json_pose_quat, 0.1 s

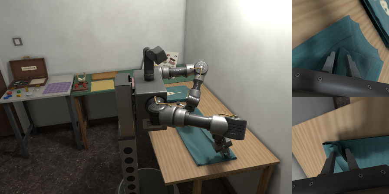R 503 -235 30, 39 4 -92, -91 -10 -39, 29. L 331 238 37, -15 61 -78, 75 58 31, 30. Base. Camera -64 -1235 1044, 6 87 -48, 100 -9 -4
{"right": {"position": [0.503, -0.235, 0.030], "rotation": [0.150, -0.728, 0.655, -0.135], "gripper": 0.029}, "left": {"position": [0.331, 0.238, 0.037], "rotation": [0.203, -0.373, -0.866, -0.264], "gripper": 0.030}, "base": [0.000, 0.000, 0.000]}

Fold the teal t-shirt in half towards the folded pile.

{"right": {"position": [0.493, -0.236, 0.033], "rotation": [0.117, -0.734, 0.661, -0.105], "gripper": 0.042}, "left": {"position": [0.322, 0.232, 0.037], "rotation": [0.231, -0.393, -0.864, -0.214], "gripper": 0.038}}
